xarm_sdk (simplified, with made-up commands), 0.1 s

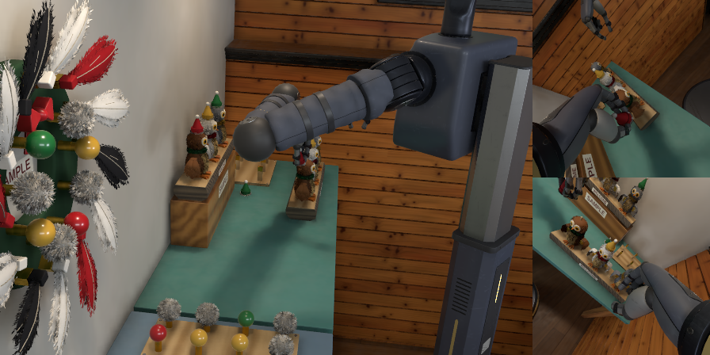R 441 -219 207, 0 0 -100, 71 71 0, 14, tips 14 26 125, 15 68 125, 6 43 74, -10 41 66, -21 39 59. L 395 122 182, -1 2 -100, -33 94 2, 21, tips 15 -27 124, 23 -62 125, 6 -63 125, -10 -43 56, -22 -42 51. Base. Camera -635 1416 775, 62 -69 -37, -73 -68 5
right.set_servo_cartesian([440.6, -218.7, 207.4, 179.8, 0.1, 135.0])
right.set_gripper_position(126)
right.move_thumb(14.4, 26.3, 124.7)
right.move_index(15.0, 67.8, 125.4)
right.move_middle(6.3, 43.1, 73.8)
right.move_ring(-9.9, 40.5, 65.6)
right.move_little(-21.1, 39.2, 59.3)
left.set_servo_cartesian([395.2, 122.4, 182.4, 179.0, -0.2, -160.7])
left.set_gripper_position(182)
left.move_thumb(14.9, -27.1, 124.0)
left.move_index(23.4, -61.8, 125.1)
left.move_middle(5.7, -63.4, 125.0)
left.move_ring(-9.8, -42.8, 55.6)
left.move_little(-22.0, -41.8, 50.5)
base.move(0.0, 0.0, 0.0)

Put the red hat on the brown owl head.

right.set_servo_cartesian([440.4, -218.4, 207.2, 179.8, 0.1, 135.0])
right.set_gripper_position(127)
right.move_thumb(14.5, 27.0, 124.7)
right.move_index(14.8, 68.2, 125.3)
right.move_middle(6.4, 43.1, 73.2)
right.move_ring(-10.0, 40.5, 65.7)
right.move_little(-21.1, 39.2, 58.8)
left.set_servo_cartesian([408.3, 97.4, 188.3, 179.1, 0.0, -160.6])
left.set_gripper_position(52)
left.move_thumb(14.9, -37.1, 122.0)
left.move_index(22.6, -56.1, 123.3)
left.move_middle(5.6, -59.9, 123.9)
left.move_ring(-10.7, -42.6, 55.8)
left.move_little(-21.7, -41.8, 50.5)
